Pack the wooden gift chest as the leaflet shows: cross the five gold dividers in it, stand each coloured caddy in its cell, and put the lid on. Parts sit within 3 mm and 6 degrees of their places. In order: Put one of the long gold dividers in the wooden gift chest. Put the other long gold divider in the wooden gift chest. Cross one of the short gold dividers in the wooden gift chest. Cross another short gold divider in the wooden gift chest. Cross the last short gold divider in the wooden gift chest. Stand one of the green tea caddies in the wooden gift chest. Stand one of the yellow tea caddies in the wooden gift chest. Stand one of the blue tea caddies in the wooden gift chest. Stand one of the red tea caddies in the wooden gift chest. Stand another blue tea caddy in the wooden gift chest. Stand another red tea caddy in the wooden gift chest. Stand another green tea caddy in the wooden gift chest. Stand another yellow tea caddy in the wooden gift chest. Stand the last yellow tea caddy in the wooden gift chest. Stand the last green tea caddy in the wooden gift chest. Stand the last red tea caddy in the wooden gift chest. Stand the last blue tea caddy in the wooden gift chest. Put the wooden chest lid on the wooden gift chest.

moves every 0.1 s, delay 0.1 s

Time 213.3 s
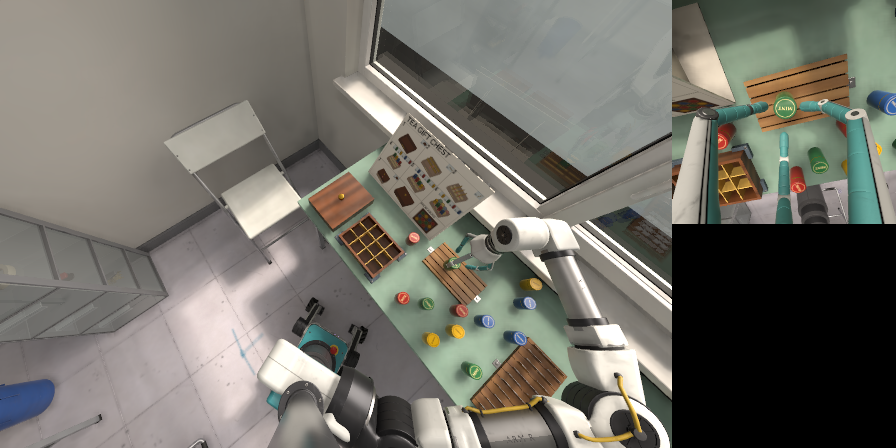C568 R604696291500600500487500401055t500466700i529517699m471517699e615622203

hold
hold
R500506499
R501513498500501501500
R502520497
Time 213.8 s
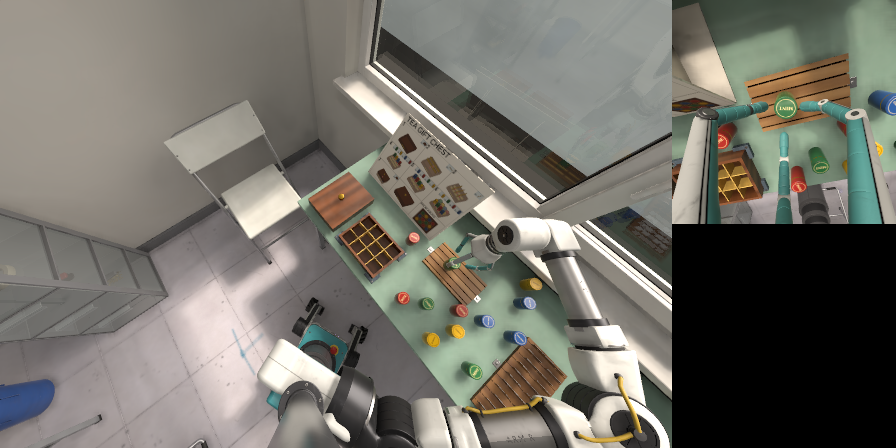C568 R604697291500600500487500401055t500466700i529517699m471517699e615623203

R502523497t500503500i498499500m502499500
R500522498t500505499i494496499m506496499
R499518499t500502500i498499500m501499500
R499511499m500500501
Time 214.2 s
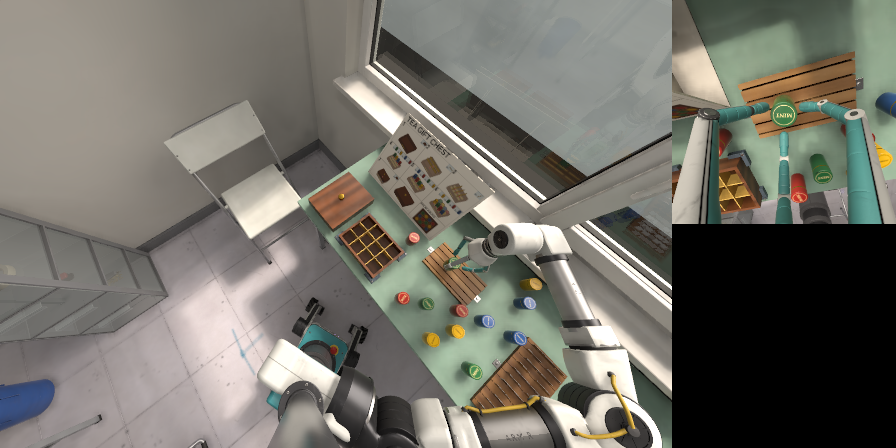C568 R605705291499600500486500401047t500470699i526515699m474515699e616626202

R499505500m498501501
hold
Rt500503500i498499500m503498500
Rt500505500i496497500m505497500
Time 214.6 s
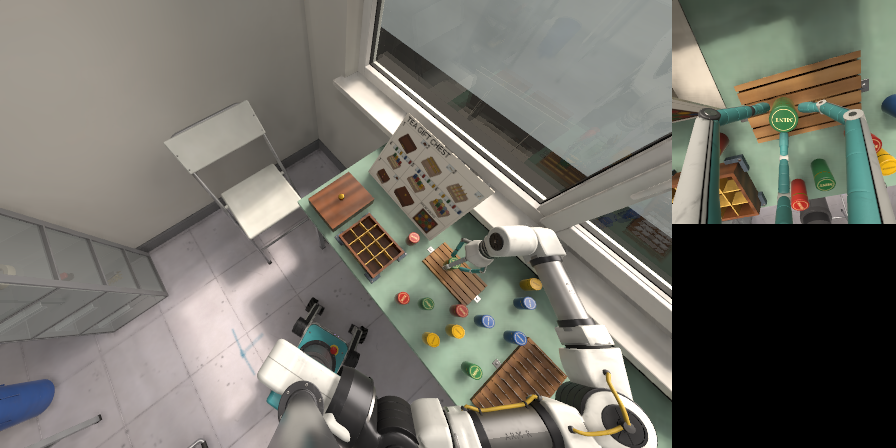C568 R605707291499600500486500401050t500469700i527516699m473516700e616627202

Rt500505500m505497500
Rt500504500i496498500m503498500
Rt500508497i490494497m511494496
Rt500517495i479488493m522488492
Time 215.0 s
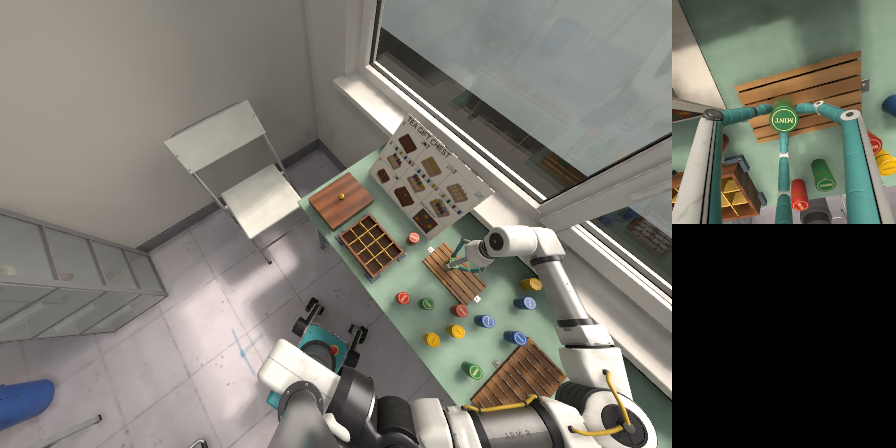C568 R605707291499600500486500401041t500473700i523514700m477513700e616627202

R499496499t500519494i476486491m525486490
R499486499t500517495i477487492m523486492
R498472500m522486492
R495455502t500516496
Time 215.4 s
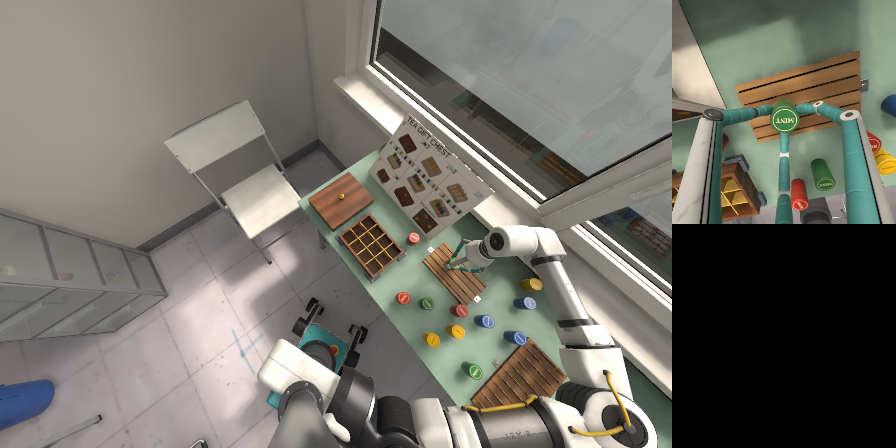C568 R605705290499600500486500401038t500475698i523513699m479513699e616626202

R489445505e494480506
R473453514t500515496m521487493e491479518
R456467523e488480531
R444484531e486486539
